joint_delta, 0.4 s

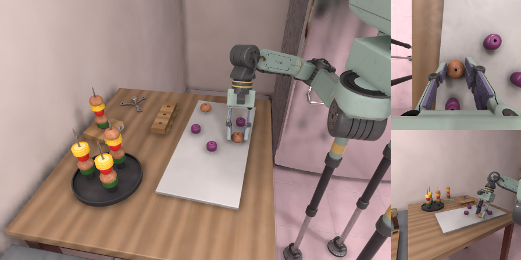R joints 112 79 -70 133 -67 97 -45, 477 -172 39, 13 35 -93, 94 -35 0, 40. Torso joints 616. Base. Camera 730 498 613, -13 -77 -62, -98 18 -2

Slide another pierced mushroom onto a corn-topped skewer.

R434554546461538485572499 B500500500
